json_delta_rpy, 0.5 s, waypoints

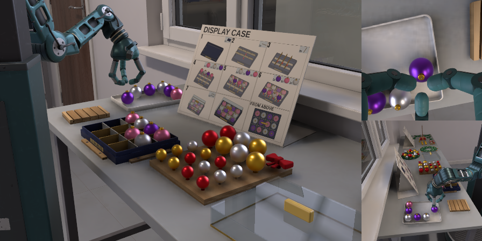R 392 -271 77, -1 0 -100, 26 97 0, 17, tips 0 -17 136, 15 8 136, -15 9 136. Base. Camera -1078 -404 449, 94 -3 -33, -4 -100 -3

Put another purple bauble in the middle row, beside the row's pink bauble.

{"arm": {"position": {"x": 3.6, "y": -0.2, "z": -8.4}, "rotation": {"roll": 0.0, "pitch": -0.4, "yaw": 0.0}, "thumb": {"thumb_x": 0.0, "thumb_y": -0.1, "thumb_z": 0.0}, "index": {"index_x": 0.1, "index_y": 0.1, "index_z": -0.1}, "middle": {"middle_x": 0.0, "middle_y": 0.1, "middle_z": -0.1}}}
